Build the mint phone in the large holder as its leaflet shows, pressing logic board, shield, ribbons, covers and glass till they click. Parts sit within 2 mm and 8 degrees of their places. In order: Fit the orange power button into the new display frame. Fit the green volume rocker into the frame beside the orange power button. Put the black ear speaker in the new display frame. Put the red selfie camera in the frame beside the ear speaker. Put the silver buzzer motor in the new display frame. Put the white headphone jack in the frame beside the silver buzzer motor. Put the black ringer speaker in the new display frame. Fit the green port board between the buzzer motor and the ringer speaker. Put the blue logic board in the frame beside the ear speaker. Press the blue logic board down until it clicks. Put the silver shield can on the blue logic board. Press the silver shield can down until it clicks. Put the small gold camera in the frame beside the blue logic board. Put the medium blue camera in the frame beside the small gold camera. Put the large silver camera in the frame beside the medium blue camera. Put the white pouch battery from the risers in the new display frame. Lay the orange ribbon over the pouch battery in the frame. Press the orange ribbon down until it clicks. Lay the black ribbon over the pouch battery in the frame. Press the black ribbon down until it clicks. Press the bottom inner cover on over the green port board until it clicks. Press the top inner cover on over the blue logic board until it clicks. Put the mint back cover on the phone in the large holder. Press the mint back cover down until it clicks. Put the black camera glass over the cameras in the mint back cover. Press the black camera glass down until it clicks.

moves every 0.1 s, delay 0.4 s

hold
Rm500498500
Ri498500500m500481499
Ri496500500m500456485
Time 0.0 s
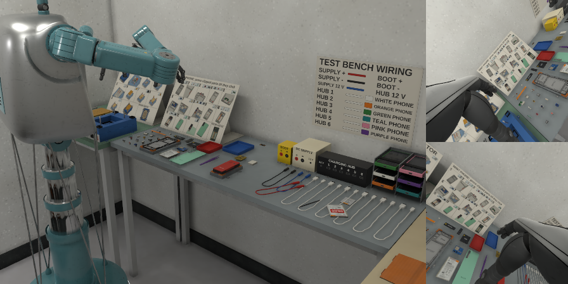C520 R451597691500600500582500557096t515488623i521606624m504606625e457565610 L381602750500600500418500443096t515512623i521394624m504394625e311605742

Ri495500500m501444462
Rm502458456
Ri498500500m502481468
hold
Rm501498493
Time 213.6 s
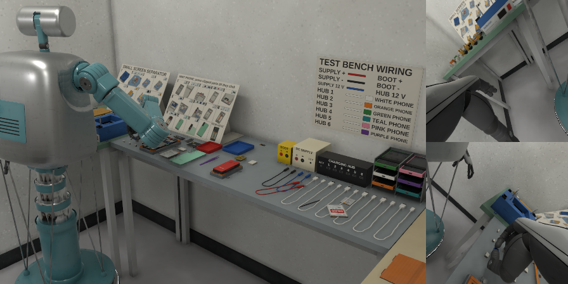C520 R405673727500600500427500568001t518535606i519556608m507544565e440635644 L265701715500600500456500410096t515512623i521394624m504394625e255610638

R527495510e504496508
R538497514500501500500
R549499517500502500500
R555500519499502500500
R550503518
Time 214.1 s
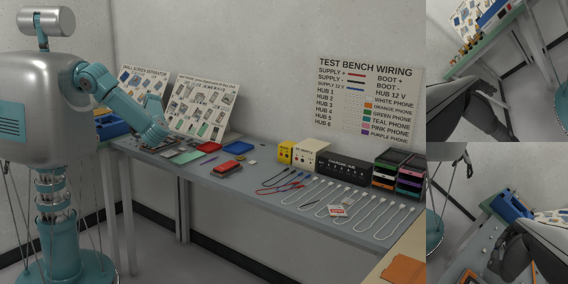C520 R409671728499600499426500568001t518534606i519556608m507544565e441635645 L265701715500600500456500410096t515512623i521394624m504394625e255610638

R539506514500501499500
R522510508500501499500
R508511503
R501508500
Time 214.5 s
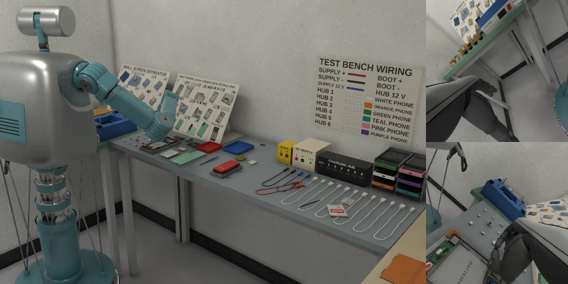C520 R430671736499600499428500569001t518534606i519556608m507544565e444631651 L265701715500600500456500410096t515512623i521394624m504394625e255610638

hold
R500500500
hold
hold
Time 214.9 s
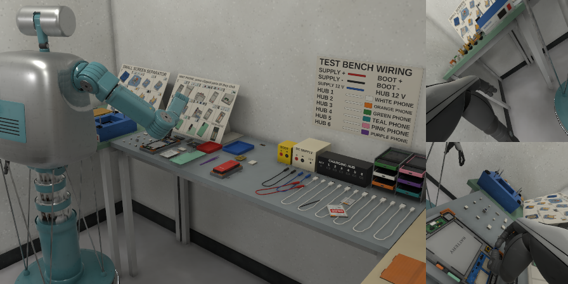C520 R438675739499600499428501570001t518534606i519556608m507544565e444630656 L265701715500600500456500410096t515512623i521394624m504394625e255610638

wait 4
R500501500499501500500
R501503501498501501500
R501504501498501501500
R500504501499500500500
R499503501500498500500
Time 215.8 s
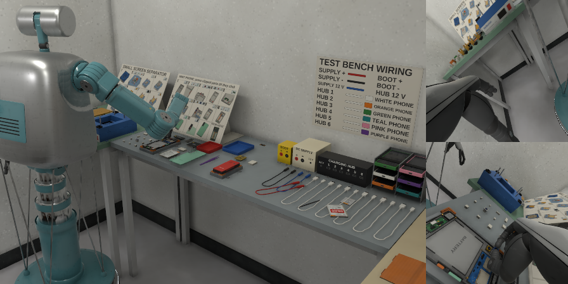C520 R438675739500600499429501570001t518534606i519556608m507544565e444631655 L265701715500600500456500410096t515512623i521394624m504394625e255610638

R499502501500496500500
hold
R499501499
R500500498500502500500
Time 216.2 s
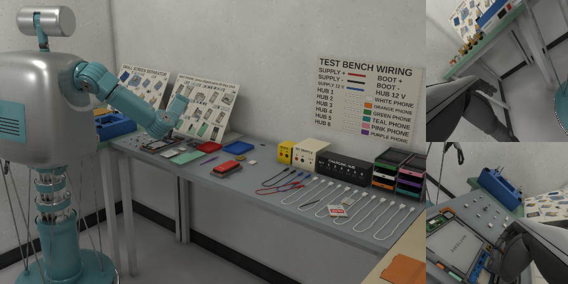C520 R438677739499600496429502571001t518534606i519556608m507544565e444631657 L265701715500600500456500410096t515512623i521394624m504394625e255610638

R502500498500504500500t500504498m500501500
R502501499500505500500
R501501501500505500500
hold
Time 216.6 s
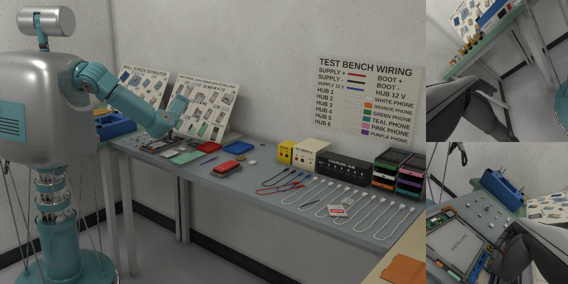C520 R438677739499600496427502568001t518534606i519556608m507544565e444631658 L265701715500600500456500410096t515512623i521394624m504394625e255610638

R500500502
R499500501500497500500
R498500499500495500500
R499500499
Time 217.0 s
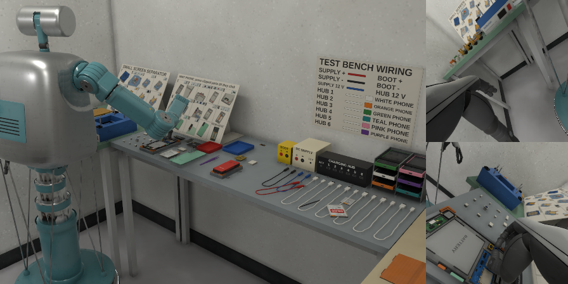C520 R438677739499600496431502573001t517535606i518556608m507545565e444631656 L265701715500600500456500410096t515512623i521394624m504394625e255610638

R500501500500500500500
R501501500
hold
hold
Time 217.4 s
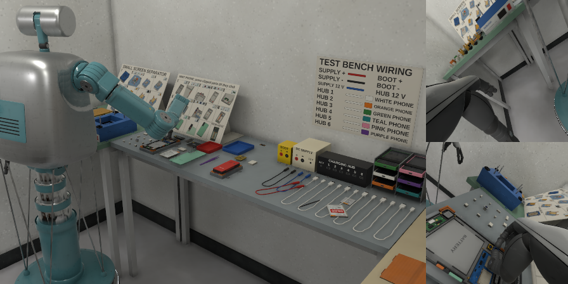C520 R438677739499600496429502571001t517535606i518556608m507545565e444631657 L265701715500600500456500410096t515512623i521394624m504394625e255610638

hold
Rt501503499
Rt500501500i500499500
R500500500t500499500i500501500
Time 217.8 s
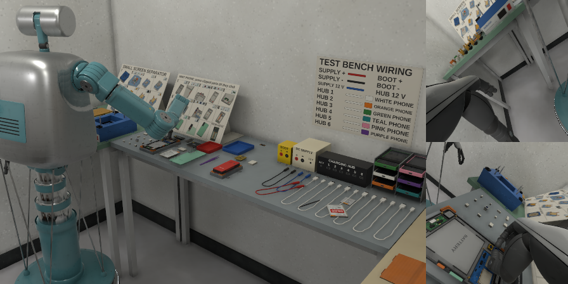C520 R438677739499600496429502571001t517535606i518556608m507545565e444631657 L265701715500600500456500410096t515512623i521394624m504394625e255610638

hold
Rt500498500i500502500
Rt500499500
Rt500501500
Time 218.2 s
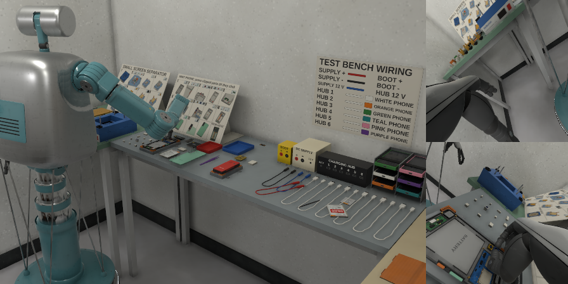C520 R438677739499600496429502571001t518534606i519556608m507545565e444631657 L265701715500600500456500410096t515512623i521394624m504394625e255610638

Rt500501500
hold
hold
hold
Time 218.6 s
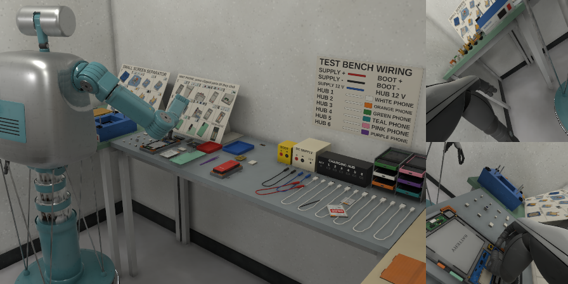C520 R438677739499600496429502571003t517533606i519558608m507545565e444631657 L265701715500600500456500410096t515512623i521394624m504394625e255610638

R499500501
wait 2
R501500499
R501499499
R501496499i500502500m500500502
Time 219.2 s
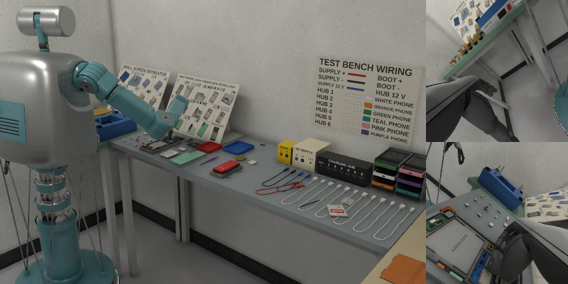C520 R438677739499600496429502571002t517534606i519558608m507545565e444631657 L265701715500600500456500410096t515512623i521394624m504394625e255610638

R500492500m500499505
R500487501m500500506
R500484500m500500506
R500487500m500500505
